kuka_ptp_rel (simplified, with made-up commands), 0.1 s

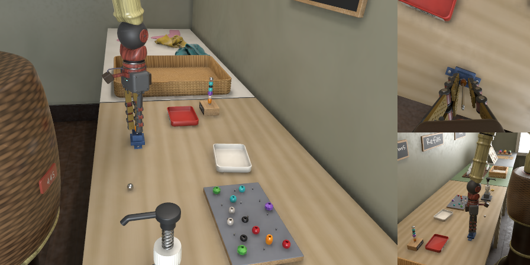R joints -62 37 40 90 -1 13 25, 266 447 59, 0 0 -100, 61 -79 0, 21. Torso joints 411. Camera 471 -476 531, -1 88 -47, 100 4 5

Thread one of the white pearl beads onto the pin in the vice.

PTP_REL {A1 -0.01, A2 -0.93, A3 -0.17, A4 0.60, A5 0.02, A6 0.48, A7 -0.01}
